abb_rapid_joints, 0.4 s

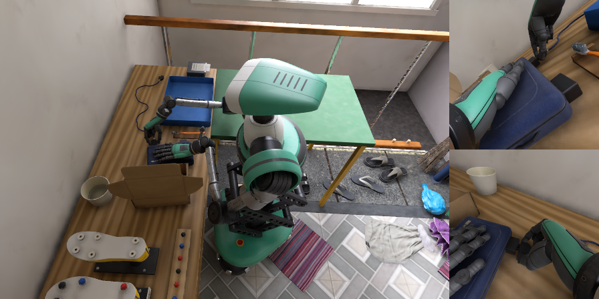R joints 16 36 -2 105 59 -67 16, 522 -227 26, -4 51 -86, 100 8 0, 15, tips 13 27 124, 15 69 126, 7 45 62, -10 43 56, -22 42 51. L joints 41 5 -79 103 -25 -90 75, 421 -135 0, 38 -4 -93, -92 6 -38, 30, tips 55 -104 74, 27 -143 97, 5 -154 101, -17 -145 97, -40 -122 85. Torso joints 220. Base. Camera 282 667 1094, -9 -61 -79, -99 10 3
T_ROB_R: MoveAbsJ [16.0,36.0,-2.2,105.5,59.4,-66.9,16.2], vmax, fine, tool0;
T_ROB_R: g_MoveTo 15.1;
T_ROB_R: Set_thumb [13.1,27.1,123.7];
T_ROB_R: Set_index [15.2,69.1,126.0];
T_ROB_R: Set_middle [6.6,45.4,62.3];
T_ROB_R: Set_ring [-10.1,42.6,55.7];
T_ROB_R: Set_little [-21.9,42.0,50.6];
T_ROB_L: MoveAbsJ [40.9,4.6,-79.5,103.3,-24.9,-89.5,75.4], vmax, fine, tool0;
T_ROB_L: g_MoveTo 30.0;
T_ROB_L: Set_thumb [55.2,-103.6,74.1];
T_ROB_L: Set_index [27.1,-143.4,97.0];
T_ROB_L: Set_middle [4.8,-153.8,101.4];
T_ROB_L: Set_ring [-17.3,-144.9,97.4];
T_ROB_L: Set_little [-40.0,-122.5,84.7];
Set_torso [219.9];
Set_base [0.0,0.0,0.0];

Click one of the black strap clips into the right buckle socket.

T_ROB_R: MoveAbsJ [16.5,35.9,-2.5,105.0,59.7,-67.0,16.0], vmax, fine, tool0;
T_ROB_R: g_MoveTo 19.3;
T_ROB_R: Set_thumb [11.9,24.5,123.7];
T_ROB_R: Set_index [16.6,71.1,126.1];
T_ROB_R: Set_middle [6.6,45.1,62.5];
T_ROB_R: Set_ring [-10.6,42.2,56.1];
T_ROB_R: Set_little [-21.3,41.2,51.2];
T_ROB_L: MoveAbsJ [40.1,4.2,-77.5,101.4,-19.0,-89.1,73.6], vmax, fine, tool0;
T_ROB_L: g_MoveTo 15.1;
T_ROB_L: Set_thumb [55.2,-103.5,74.2];
T_ROB_L: Set_index [28.3,-133.2,107.1];
T_ROB_L: Set_middle [3.9,-127.9,121.8];
T_ROB_L: Set_ring [-15.7,-129.6,111.5];
T_ROB_L: Set_little [-39.9,-121.8,85.5];
Set_torso [218.9];
Set_base [0.1,-0.1,0.0];
